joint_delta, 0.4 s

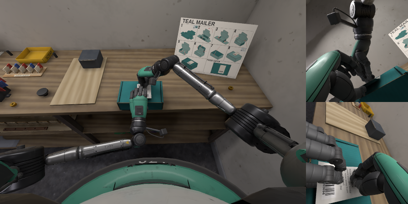R joints 42 16 -50 79 54 -57 -21, 523 37 944, 4 8 -100, 50 86 9, 0, tips 14 47 121, 23 49 125, 4 48 124, -12 51 121, -28 80 109. L joints 25 31 -82 100 -76 -77 109, 445 35 966, 90 -2 -44, -44 1 -90, 33, tips 15 -20 123, 21 -67 125, 4 -68 125, -12 -66 122, -28 -69 109. Torso joints 390. Base. Head -1 55. Camera 79 -2 1437, 57 -1 -82, -2 -100 0

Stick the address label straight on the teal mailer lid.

R499499499494500501497501t499494501i500502501m499502502r500500500l500500500 L471517486542476475487497t500496501i500499500m500500500r500499500l500499500 B500500500
